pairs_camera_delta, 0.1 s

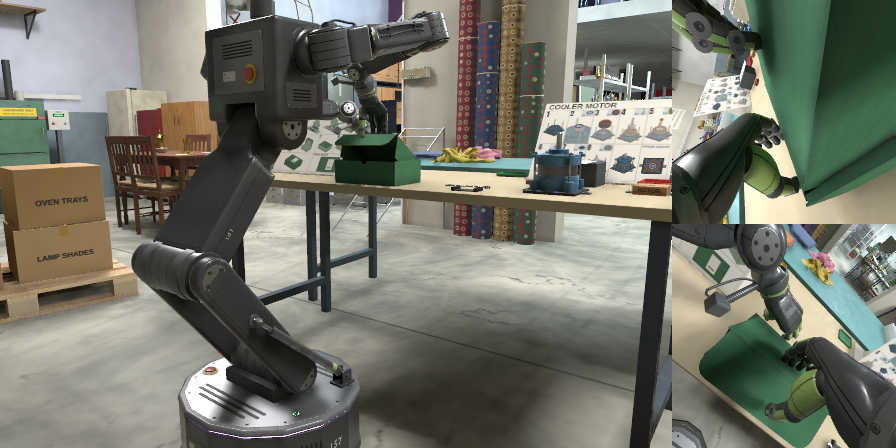R 109 -297 1737, -4 99 10, 52 -6 85, 68, tips 15 5 124, 21 88 126, 4 88 125, -13 89 122, -27 89 109. L 168 -231 1916, 29 82 49, -77 -10 63, 60, tips 15 -9 124, 21 -85 125, 4 -84 125, -12 -85 122, -28 -87 110. Base. Camera 968, -1 -98 -18

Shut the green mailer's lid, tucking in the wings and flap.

R: position x=+1 y=+2 z=+2 rotation rx=+2.3 ry=+0.3 rz=-1.7 grip=-7 thumb thumb_x=+0 thumb_y=+5 thumb_z=+0 index index_x=+0 index_y=-5 index_z=+0 middle middle_x=+0 middle_y=-5 middle_z=+0 ring ring_x=+0 ring_y=-4 ring_z=+0 little little_x=-1 little_y=-3 little_z=+0 | L: position x=+0 y=+0 z=+0 grip=-1 thumb thumb_x=+0 thumb_y=+0 thumb_z=+0 index index_x=+0 index_y=-1 index_z=+0 middle middle_x=+0 middle_y=-1 middle_z=+0 ring ring_x=+0 ring_y=+0 ring_z=+0 little little_x=+0 little_y=+0 little_z=+0
